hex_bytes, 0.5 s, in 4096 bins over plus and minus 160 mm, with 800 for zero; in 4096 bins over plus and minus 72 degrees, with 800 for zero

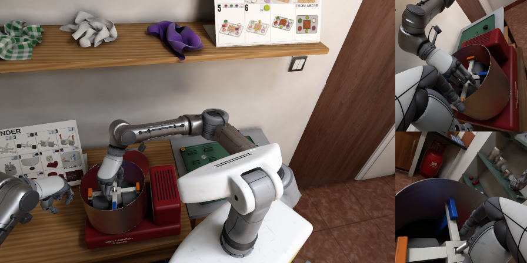R -246 892 622, 1 100 -3, -38 -2 -93, 35, tips 13 15 134, 17 86 135, 6 48 86, -11 44 71. L -367 787 484, -7 100 6, -62 0 -78, 10, tips 15 -32 134, 16 -70 136, 7 -46 80, -11 -43 71. Base. Camera 1915, 5 67 74, 100 -7 0

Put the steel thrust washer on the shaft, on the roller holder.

814813507800800800AAE8008008008008008007FF7F27A4800800800800800800800800800E57800800800800800800800800800800800800800800800
